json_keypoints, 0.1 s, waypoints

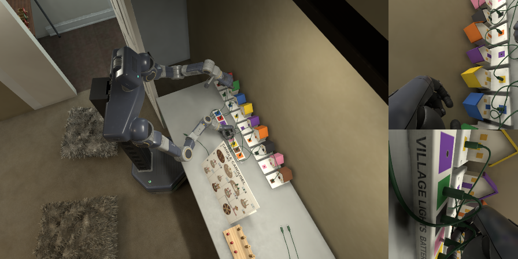R 605 -67 47, 44 -72 -54, 85 52 -1, 1, tips 18 34 106, 18 56 108, 7 44 65, -10 42 58, -22 41 53. L 579 219 263, 17 30 -94, -87 49 0, 11, tips 17 -29 106, 17 -66 108, 7 -44 74, -10 -40 66, -22 -39 59. Base. Camera 348 -755 1607, 0 45 -89, 100 -6 -3
{"right": {"points": [552.7, 19.3, 111.5, 596.2, -72.6, 47.0, 614.3, -61.4, 46.7], "thumb": [18.1, 34.1, 106.4], "index": [18.4, 56.4, 108.5], "middle": [6.5, 44.4, 65.0], "ring": [-9.8, 41.7, 58.3], "little": [-21.9, 40.7, 52.9]}, "left": {"points": [558.9, 183.6, 375.5, 565.7, 226.9, 262.7, 592.9, 211.4, 262.7], "thumb": [17.5, -28.5, 106.0], "index": [17.4, -65.6, 107.9], "middle": [6.5, -43.9, 74.0], "ring": [-10.3, -40.2, 65.9], "little": [-21.7, -39.0, 59.5]}, "base": [0.0, 0.0, 0.000]}

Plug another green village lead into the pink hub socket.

{"right": {"points": [552.1, 20.0, 108.8, 596.2, -71.7, 44.4, 613.5, -61.0, 44.2], "thumb": [19.2, 38.2, 104.4], "index": [19.5, 52.7, 106.5], "middle": [6.5, 44.5, 64.6], "little": [-21.6, 40.8, 52.5]}, "left": {"points": [558.4, 183.0, 375.2, 566.0, 227.0, 262.7, 592.8, 211.2, 262.7], "thumb": [17.5, -27.8, 106.0], "index": [17.3, -66.3, 107.9], "middle": [6.5, -44.0, 74.0], "ring": [-10.4, -40.1, 65.9], "little": [-21.4, -39.0, 59.1]}, "base": [0.0, 0.1, 0.000]}
